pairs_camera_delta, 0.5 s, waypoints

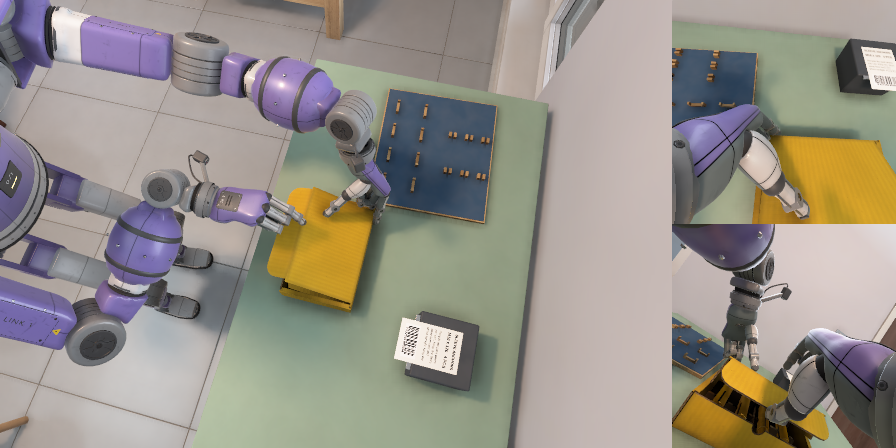R -91 -6 826, 66 39 64, 71 -4 -71, 40, tips 15 8 124, 15 82 125, 6 44 75, -10 40 66. L 36 -16 881, -43 71 56, -86 -12 -50, 71, tips 15 12 123, 15 -104 124, 6 -44 74, -10 -40 66. Base. Camera 912, -3 -32 -95

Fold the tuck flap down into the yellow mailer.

R: position x=+21 y=+12 z=+15 rotation rx=-0.1 ry=+0.2 rz=+0.0 grip=-14 thumb thumb_x=+1 thumb_y=+6 thumb_z=+0 index index_x=+0 index_y=+0 index_z=+0 middle middle_x=+0 middle_y=+0 middle_z=+0 ring ring_x=+0 ring_y=+0 ring_z=+0 | L: position x=+0 y=+0 z=+0 grip=+1 thumb thumb_x=+0 thumb_y=+0 thumb_z=+0 index index_x=+0 index_y=-2 index_z=-1 middle middle_x=+0 middle_y=+0 middle_z=+0 ring ring_x=+0 ring_y=+0 ring_z=+0 | base forward=+0 left=+0 turn_left=+0.0
